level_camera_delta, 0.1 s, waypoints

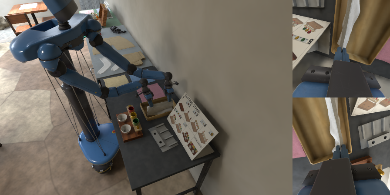R 8 1075 1058, 26 95 -19, 32 -27 -91, 7. L 171 1075 1117, 9 96 -26, -32 28 90, 5. Base. Camera 2015, -2 68 73, 100 3 0

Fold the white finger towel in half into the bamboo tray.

R493520518500499500499 L494520520500500500499 B500500500
